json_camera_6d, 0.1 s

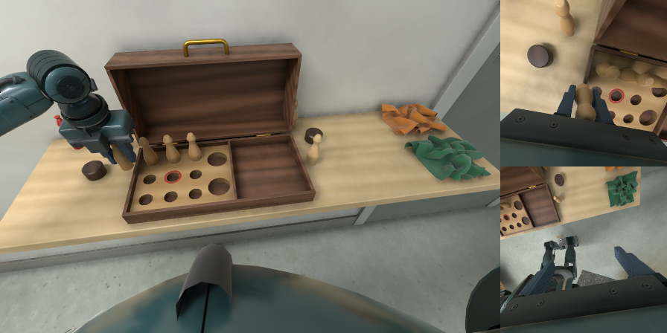R 302 -210 168, 0 67 74, 99 -10 9, 110. L -287 -21 518, -2 54 84, 99 -10 9, 30. Base. Head -8 48. Camera 1314, 0 -67 -74
{"right": {"position": [0.302, -0.210, 0.168], "rotation": [-0.140, -0.735, 0.664, 0.990, -0.104, 0.094], "gripper": 0.110}, "left": {"position": [-0.287, -0.021, 0.518], "rotation": [-0.132, -0.839, 0.528, 0.991, -0.099, 0.090], "gripper": 0.030}, "base": [0.000, 0.000, 0.000], "head": [-0.139, 0.836]}

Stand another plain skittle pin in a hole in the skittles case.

{"right": {"position": [0.303, -0.210, 0.168], "rotation": [-0.140, -0.735, 0.664, 0.990, -0.103, 0.094], "gripper": 0.110}, "left": {"position": [-0.249, -0.022, 0.520], "rotation": [-0.132, -0.839, 0.528, 0.991, -0.099, 0.089], "gripper": 0.026}, "base": [0.000, 0.000, 0.000], "head": [-0.141, 0.835]}
